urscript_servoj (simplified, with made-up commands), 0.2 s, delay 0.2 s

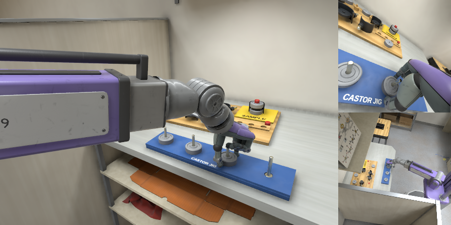R joints 27 81 44 5 -44 -8, 622 -258 34, 0 0 -100, 93 -36 0, 29, tips 14 11 122, 14 78 123, 7 33 71, -7 29 65, -17 31 57. Torso joints 598. Base. Camera 167 -401 365, 74 55 -39, 57 -82 -7
servoj([0.4662, 1.4116, 0.044, 0.0873, -0.7708, -0.1354])
rq_move(175)
set_thumb([0.014, 0.011, 0.122])
set_index([0.014, 0.078, 0.123])
set_middle([0.007, 0.033, 0.071])
set_ring([-0.007, 0.029, 0.065])
set_little([-0.017, 0.031, 0.057])
set_torso([0.598])
set_base([0.000, 0.000, 0.0000])

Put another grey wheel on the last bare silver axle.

servoj([0.4657, 1.4293, 0.043, 0.0853, -0.7884, -0.1324])
rq_move(153)
set_thumb([0.015, 0.009, 0.122])
set_index([0.015, 0.086, 0.123])
set_middle([0.006, 0.036, 0.085])
set_ring([-0.008, 0.030, 0.073])
set_little([-0.018, 0.032, 0.065])
